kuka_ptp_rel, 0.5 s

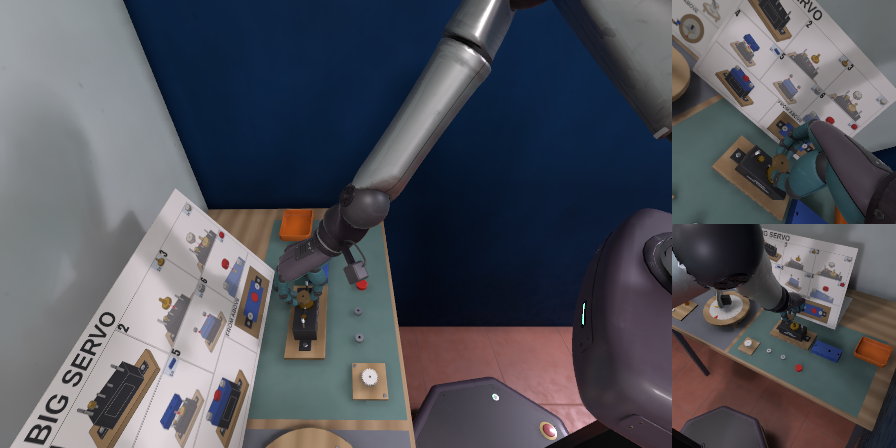R joints 22 67 39 106 24 -13 -81, 524 162 105, 0 0 -100, 72 69 1, 20, tips 16 28 124, 24 64 125, 6 64 125, -10 41 59, -21 40 53. Torso joints 791. Base. Camera 257 384 616, 46 -57 -69, -79 -61 -3

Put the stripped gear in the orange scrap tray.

PTP_REL {A1 0.06, A2 -1.84, A3 -6.86, A4 -10.42, A5 4.30, A6 7.80, A7 3.89}
GRIP(5.3)
SET_ring({ring_x 0.1, ring_y 0.4, ring_z -1.0})
SET_little({little_x -0.6, little_y 1.5, little_z -1.8})
